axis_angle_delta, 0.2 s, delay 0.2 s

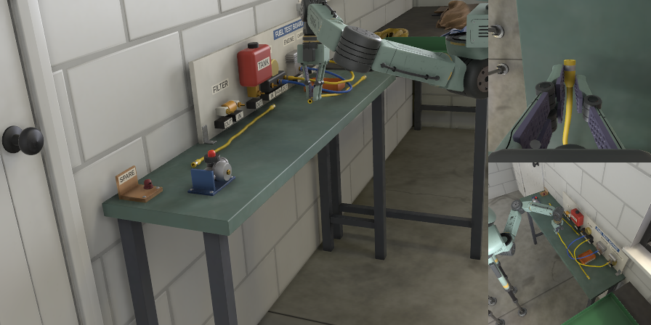R 671 14 878, 0 17 -99, 100 1 0, 12. Base. Camera -22 1708 1361, 46 -82 -35, -88 -46 -9

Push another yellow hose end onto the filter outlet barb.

position: -0.9 1.2 0.8; rotation: -0.04 -0.07 -1.00 6.0; gripper: 0.0
